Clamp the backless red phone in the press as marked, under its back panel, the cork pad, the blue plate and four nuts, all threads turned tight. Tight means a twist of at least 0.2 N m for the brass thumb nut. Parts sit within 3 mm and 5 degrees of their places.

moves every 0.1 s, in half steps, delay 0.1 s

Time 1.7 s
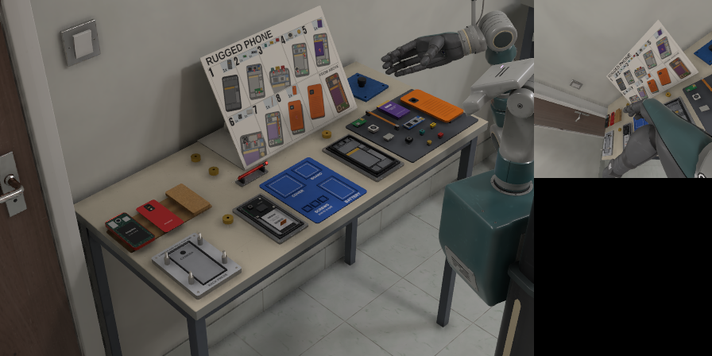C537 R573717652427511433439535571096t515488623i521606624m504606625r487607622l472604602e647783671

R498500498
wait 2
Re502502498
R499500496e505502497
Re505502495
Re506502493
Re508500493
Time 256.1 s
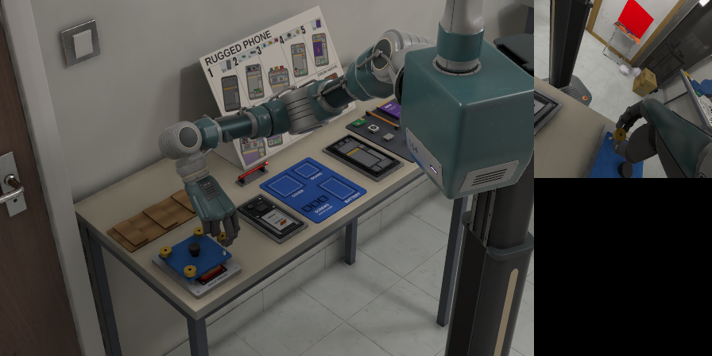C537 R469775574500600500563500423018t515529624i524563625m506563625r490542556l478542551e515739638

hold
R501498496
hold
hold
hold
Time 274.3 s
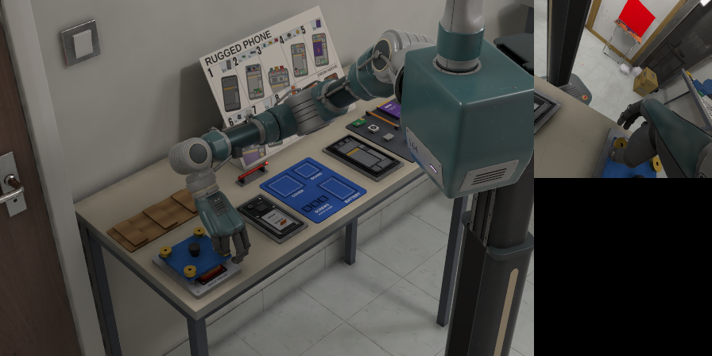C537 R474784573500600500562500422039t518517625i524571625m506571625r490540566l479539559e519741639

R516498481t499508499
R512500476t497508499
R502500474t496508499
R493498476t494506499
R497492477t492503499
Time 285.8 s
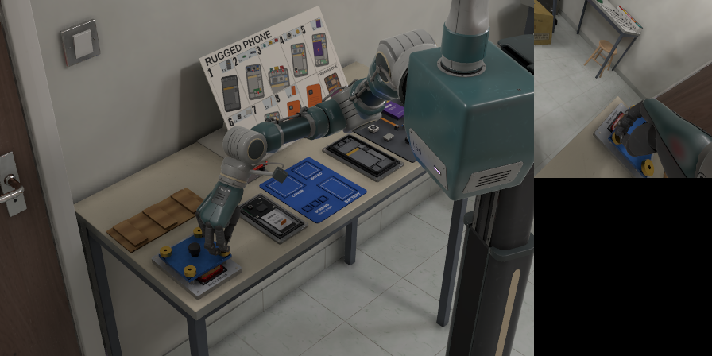C537 R470783574498600497438497421000t512549619i522548620m508562625r490540561l479540555e546747648

R509532514505580495500t504497502i501506504m498492499r500501498l500501498
R510532512505568495500t504493503i501508504m499493499r500502499l500501500
R510532510506554493500r500501501l500500501
R510532510506532493500
hold
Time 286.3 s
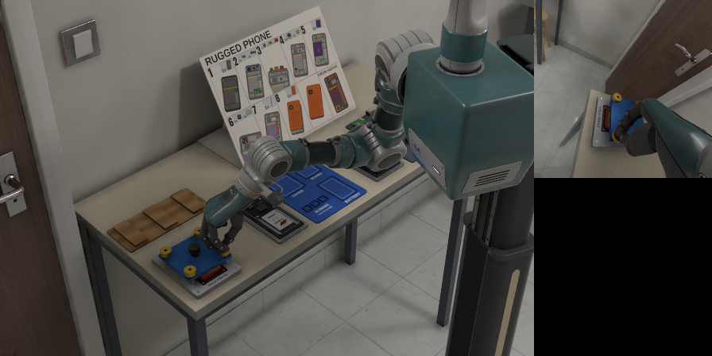C537 R470783574497600498404497473000t512549620i522548621m507564626r490542559l478541553e559760630

hold
R510520510r500500501l501500501
R510504510t503489504i502512504m499496498r500500502l501500502
R508476510503500495500t503480505i502517504m499501499l500499504
R501450504501494496500t503476504i501515503m500506499r500500502l500499504
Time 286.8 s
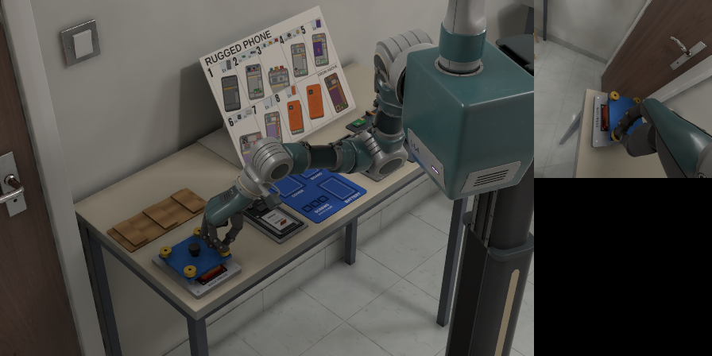C537 R471782575499600499403498477000t512547620i523550622m507565627r490541561l479540555e559761629

R486448497500470500500i500514501r500500502l500499503
R473468494500446500500i500508500
R466488498500436500500r500500502l500500501
R464496498500434500500
R464500496500432500500t500499500r500500502e439460534
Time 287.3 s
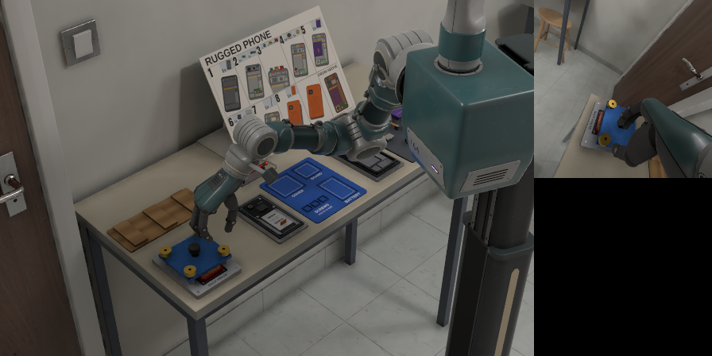C537 R466773576500600500415500447032t515523624i524571625m507571626r490541564l479539559e547755638

R464500496498432500500e438464519
R464500496498432500500r500499501e437466508
R466500498498432500500e433470497
R466500498500432500500e430474484
R466498498500434500500e428476472
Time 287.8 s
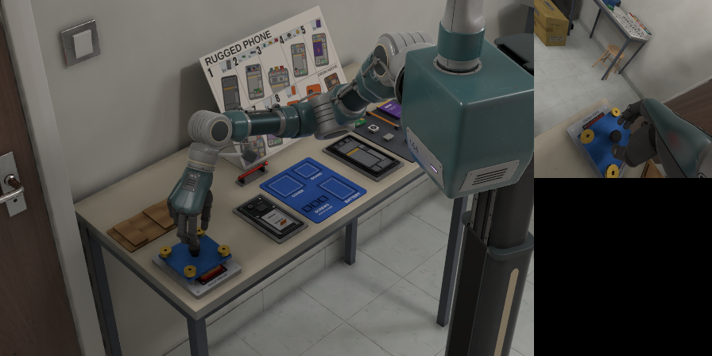C537 R456773575500600500462500407033t515522624i524571625m507571626r490540566l478539559e529745642

R466498497500434500500
R466500497498432500500
R466500497500432500500
R466500497500434500500
R470500497500438500500
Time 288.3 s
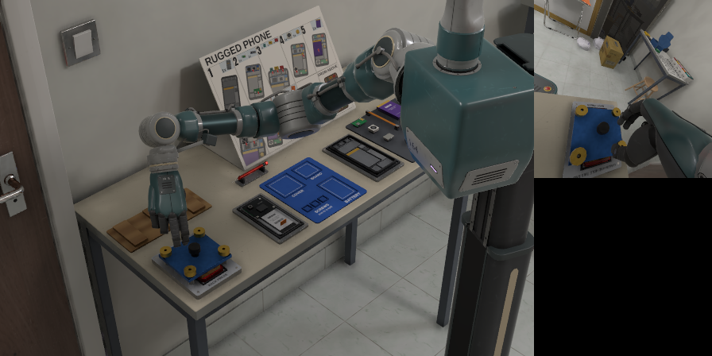C537 R446773575500600500523500403033t515522624i524571625m507571626r490540566l478539559e510738632

R474502498500446500500
R482516498500458500500
R488528499500472500500
R496528499502486502500
R500520500
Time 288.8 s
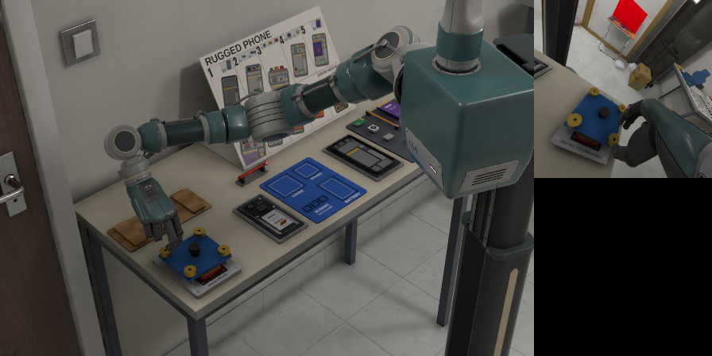C537 R439778575501600500563499422033t515522624i524571625m507571626r490540566l478539559e496731618

R504512499
R502506498500500500500
R502502498
R502500498
hold
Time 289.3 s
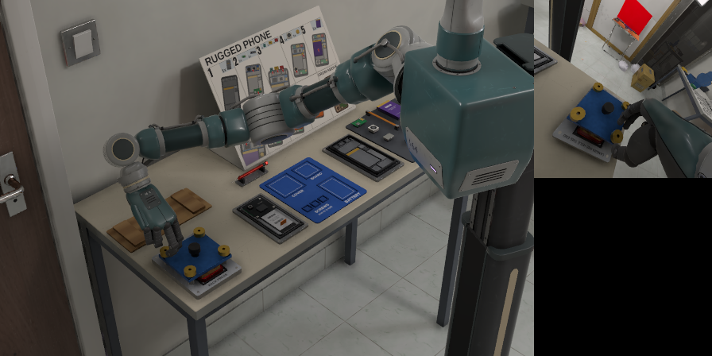C537 R439780575500600500564500423033t515522624i524571625m507571626r490540566l478539559e496732617

hold
Rt500503500i500498500m500496499
Rt500509500i500492500m500490499
Rt500512500i500489500m500487500
Rt500511500i500489500
Rt501507498i499497499m499497499
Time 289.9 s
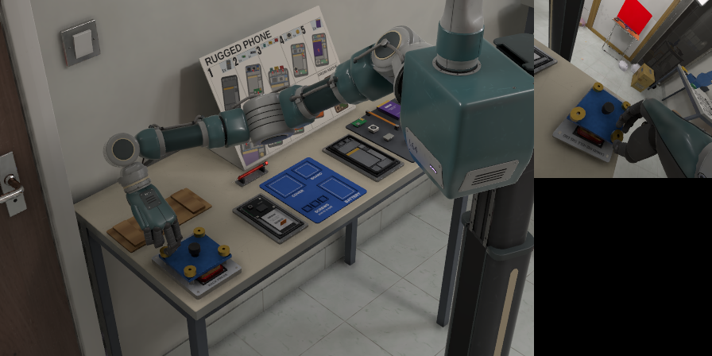C537 R439780575500600500564500423015t515531624i524563625m507561626r490540566l478539559e497732618

Rt500501500i500499500m500498500
Rt500501499i500499500m500498499
Rt501512496i499492498m500492497r500500498l501500498
Rt500500501i500499500m500499500r499500500l501500500
Rt500502500i500499500m500499500
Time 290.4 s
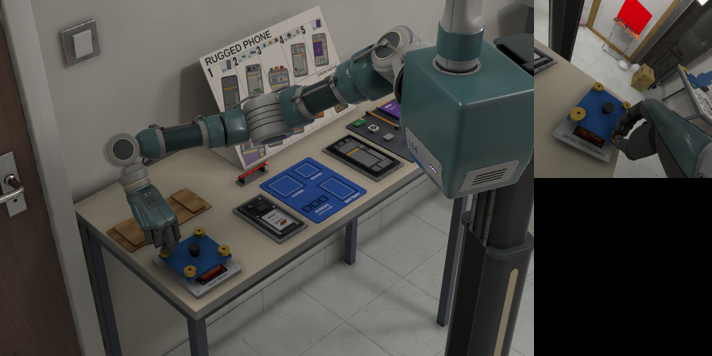C537 R439780575500600500564500423000t516542622i523555624m506553623r490540565l479539558e497732618

Rt501508497i499496499m499496499r500500499l500500499
Rt500498501i500500501m500502501r500500501l500500501
hold
R501502496l500500501
R501506496
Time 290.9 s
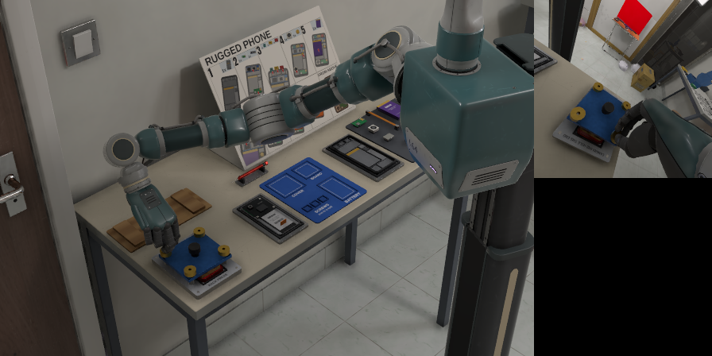C537 R439780575500600500564500423004t515538624i523557626m506557625r490540566l479539560e496732617

R500512500m500501500
R499518504t500499500
R497526505500504500500
R496534507502510500500
R496538509502522500500
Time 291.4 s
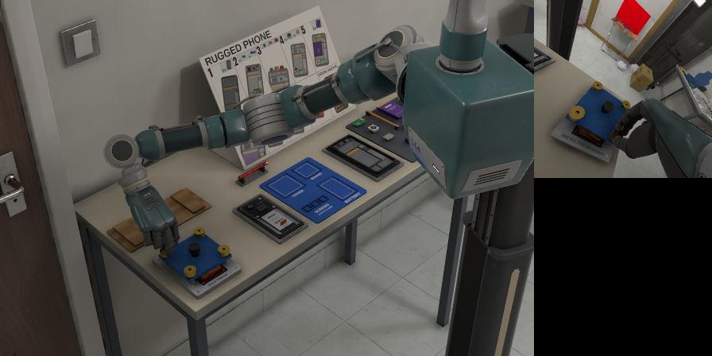C537 R438781574501600498562498422006t515536624i524557625m506557625r490540566l478539560e496731616

R497542512504534501500
R497542512506554501500
R498544510506570501500
R500544510506580501500m500498500
R500542510506582501500i500503501
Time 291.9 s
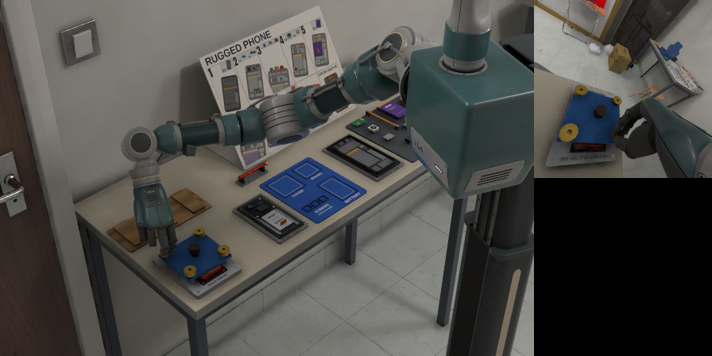C537 R439781575500600497524497403006t515536624i524555624m507560625r490540566l478539560e503736623

R497542512506584501500m499496501
R499540512506584499500t501501500i500505502m499500501
R501540513507584497500t502505498i500503501m499499500r500500499l500500499
R504540511507584497500t503510497i500501500m499498499r500500497l501500497
R504538511505584497500t504512496i500499500m499494499
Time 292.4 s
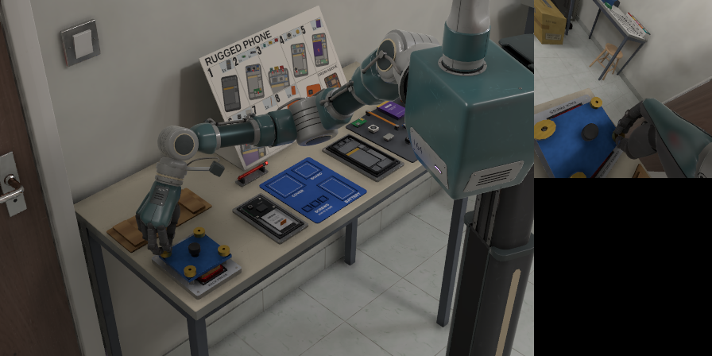C537 R440782574498600498452497412002t513539623i522551623m508562623r490540566l478539559e519744634

R504536509505584497500t504516495i500498500m499492499r500500497e555544482
R507536508505582497500t505518493i499497499m499491498r500500497l501501497e549550462
R508536508503580495500
R507534504503568495500t506512495i500500501m499498499r500500497
R508532502503552495500t506507498i500502502m500501501r500501497l500500498
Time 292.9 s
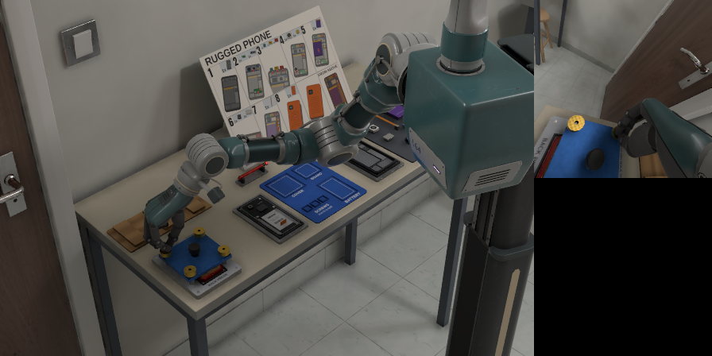C537 R440782575498600499405497470000t510544622i522548621m506555622r490540561l479540555e532756626

R508532502503530495500t506504499i501503502m500502501l500500498
R508532502503512495500t506502500i501505503m500502502r500501497l500500498
Rt505501500i501506503m500502502l500501498
Rt505500500m500503502r500501498
R508530502t505499500i501507503r500501499
R508520502t505492502i502514504m500509503r500500501l500500501
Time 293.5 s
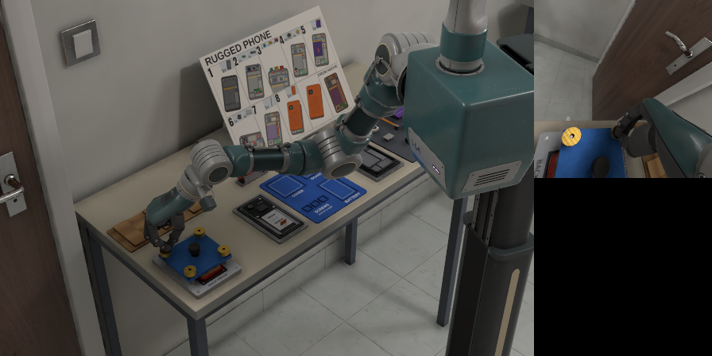C537 R440782575498600499401498483000t511543622i522547621m506555622r490541557l479541552e532758622

R508506502t504477503i502524505m500516503r500499506l501499505
R508478500t503470503i504533504m500527503l500499505
R508448500504500501500t501474501i502529504m500525503l500499503
R527426500511494505500i500521500m500516501r500500502l500500502
R551420503520488504500i499508500m500505500r500500502l500500502
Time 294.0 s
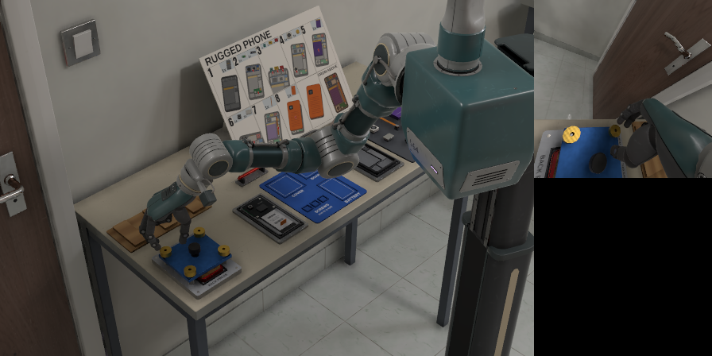C537 R441777576499600501401500483047t515516625i525577626m506580625r490540562l478540556e531757623

R564426506521484505500
R563440504521484505500r500500502l500500502
R552454503520486504500i500499500r500500502
R542464503516490503500
R531476501512494503500l501499501
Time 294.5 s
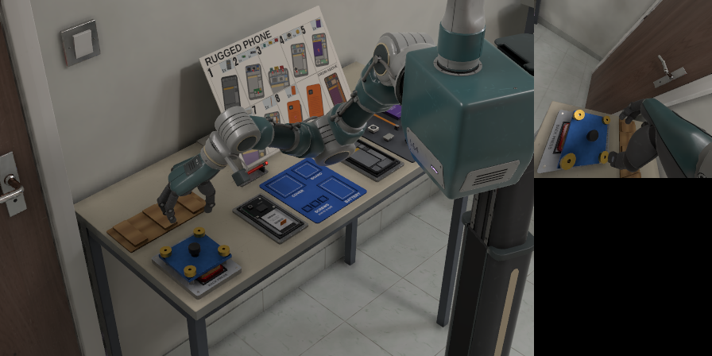C537 R455760577493598518404499471060t515510624i524585626m506585625r490540565l478540559e530753630

R518484500508496500500
R511490498
R507494497502498500500
R504498499
hold
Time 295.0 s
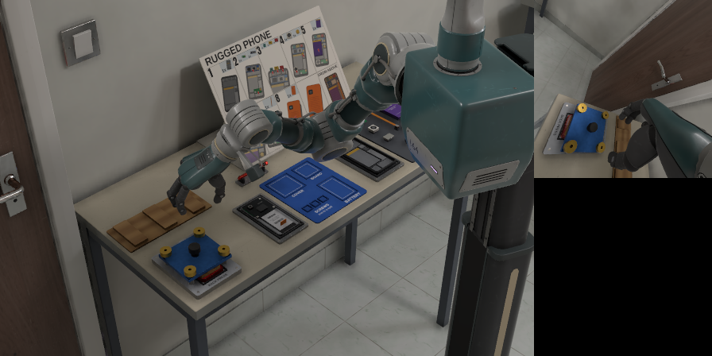C537 R459756578491597525406500467060t515509624i524584626m506585625r490540566l479539560e529752631

hold
hold
hold
hold
hold
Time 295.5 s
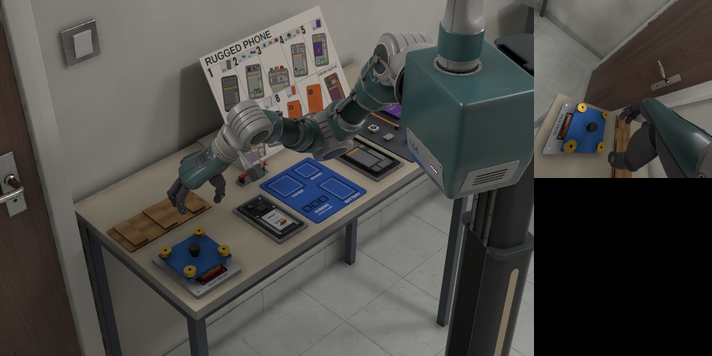C537 R459756578491597525406500467060t515509624i524584626m506585625r490540566l479539560e529752631

hold
hold
hold
hold
hold
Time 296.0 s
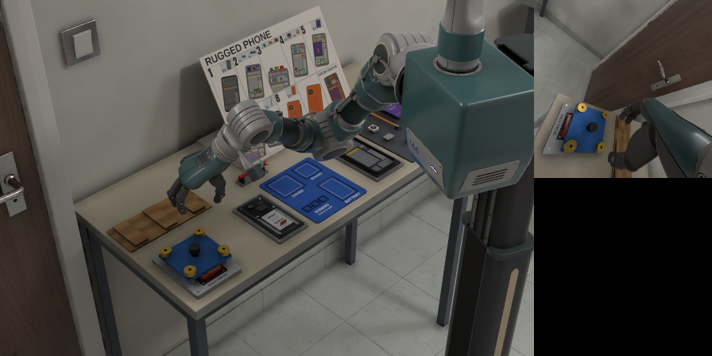C537 R459756578491597525406500467060t515509624i524584626m506585625r490540566l479539560e529752631

done
